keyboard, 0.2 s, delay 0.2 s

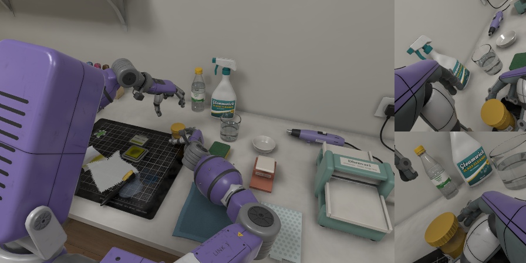R -54 622 791, -66 43 62, 70 5 71, 73, tips 15 2 125, 24 90 125, 7 90 125, -10 40 65. L -89 503 805, 12 97 21, -86 21 -46, 73, tips 15 -3 125, 24 -91 126, 7 -90 126, -10 -40 66. Camera 654, 1 60 80, 100 -2 0

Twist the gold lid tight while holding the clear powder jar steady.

R> d18 r21 s17 L> a15 r6 w6 i4 l2
